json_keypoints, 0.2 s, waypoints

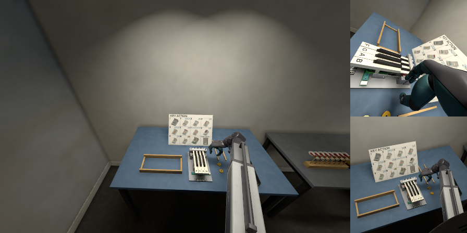R 643 -114 135, -2 1 -100, 53 85 0, 36, tips 15 22 122, 23 73 123, 6 73 123, -8 31 78, -19 32 71. Base. Camera 42 173 872, 83 2 -56, 3 -100 0
{"arm": {"points": [645.6, -115.4, 255.4, 628.2, -137.8, 135.5, 657.5, -90.5, 135.3], "thumb": [15.4, 22.4, 121.6], "index": [23.3, 72.9, 123.1], "middle": [6.1, 73.3, 123.0], "ring": [-8.5, 31.3, 78.2], "little": [-18.6, 32.1, 70.5]}, "base": [0.0, 0.0, 0.000]}

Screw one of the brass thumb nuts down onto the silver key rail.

{"arm": {"points": [618.1, -133.7, 254.8, 610.6, -165.0, 135.9, 618.5, -109.4, 134.0], "thumb": [15.4, 22.3, 122.1], "index": [23.5, 72.2, 123.0], "middle": [6.2, 73.5, 123.0], "ring": [-8.3, 30.9, 77.3], "little": [-18.1, 32.1, 70.5]}, "base": [0.0, 0.1, 0.000]}
